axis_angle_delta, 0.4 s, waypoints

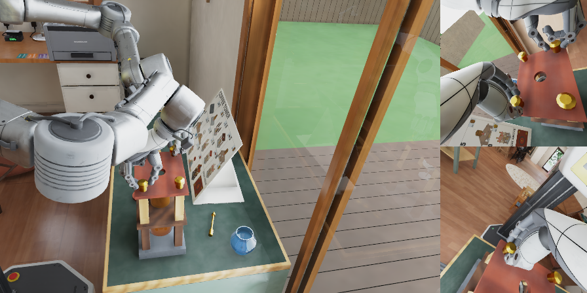R 510 -178 289, 0 0 -100, -100 0 0, 22, tips 15 29 134, 26 67 136, 7 67 136, -11 44 71. L 607 -36 290, 0 0 -100, -50 87 0, 22, tips 15 -29 135, 26 -68 135, 7 -68 136, -11 -43 71. Base. Camera 518 -844 866, 23 79 -57, 97 -21 9

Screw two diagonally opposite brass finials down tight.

right position: 0.0 0.0 -0.3; rotation: -0.01 0.00 -1.00 9.7; gripper: 0.4; thumb: 0.3 2.3 -0.6; index: -0.2 -1.1 -0.4; middle: -0.1 -0.8 -0.4; ring: 0.0 0.0 -0.3
left position: 0.0 0.0 -0.3; rotation: 0.05 0.00 -1.00 9.5; gripper: 0.4; thumb: 0.1 -1.9 -0.6; index: -0.2 0.8 -0.3; middle: -0.1 0.7 -0.4; ring: 0.0 0.0 -0.4
base: 0.0 0.0 0.0
